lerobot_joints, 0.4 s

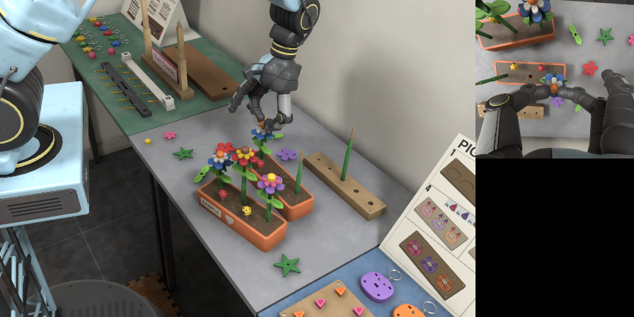R joints 1 34 20 112 -15 50 -78, 582 145 160, -22 -7 -97, -30 96 0, 10, tips 0 -19 158, 30 95 176, 0 14 160, -30 99 175. Torso joints 497. Camera 276 -736 794, 21 75 -63, 97 -25 2
{"j1.pos": 0.5, "j2.pos": 34.4, "j3.pos": 20.4, "j4.pos": 112.3, "j5.pos": -14.7, "j6.pos": 49.7, "j7.pos": -78.4, "grip.pos": 7, "thumb_x.pos": 0.0, "thumb_y.pos": -19.1, "thumb_z.pos": 157.9, "index_x.pos": 30.3, "index_y.pos": 94.8, "index_z.pos": 176.5, "middle_x.pos": 0.0, "middle_y.pos": 14.4, "middle_z.pos": 159.9, "ring_x.pos": -30.3, "ring_y.pos": 99.3, "ring_z.pos": 174.9, "t1.pos": 497.4}

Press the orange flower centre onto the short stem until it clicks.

{"j1.pos": 0.4, "j2.pos": 34.8, "j3.pos": 20.2, "j4.pos": 112.3, "j5.pos": -14.9, "j6.pos": 49.1, "j7.pos": -78.2, "grip.pos": 0, "thumb_x.pos": 0.0, "thumb_y.pos": -14.1, "thumb_z.pos": 155.0, "index_x.pos": 30.3, "index_y.pos": 94.4, "index_z.pos": 176.6, "middle_x.pos": 0.0, "middle_y.pos": 6.4, "middle_z.pos": 155.9, "ring_x.pos": -30.3, "ring_y.pos": 99.1, "ring_z.pos": 175.0, "t1.pos": 497.5}
